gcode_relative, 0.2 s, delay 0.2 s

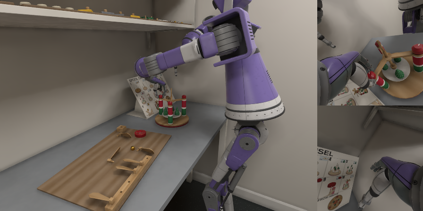R 490 -285 292, 27 -33 -91, 58 -70 42, 96, tips 15 -12 123, 21 106 124, 4 106 125, -13 107 122. L 471 -46 156, 1 -3 -100, 54 84 -2, 22, tips 16 -28 124, 24 -65 125, 6 -65 125, -10 -42 57. Base. Camera -171 945 501, 52 -79 -33, -84 -54 -4

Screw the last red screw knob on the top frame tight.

T2 G91 G1 X-0.4 Y0.2 Z-0.6 A0.1 B0.3 C-0.4 S7.1
T2 M100 (thumb) 1.2 -4.4 -0.1
T2 M100 (index) -0.5 2.5 -0.3
T2 M100 (middle) 0.0 1.3 -0.2
T2 M100 (ring) 0.0 0.3 -2.1
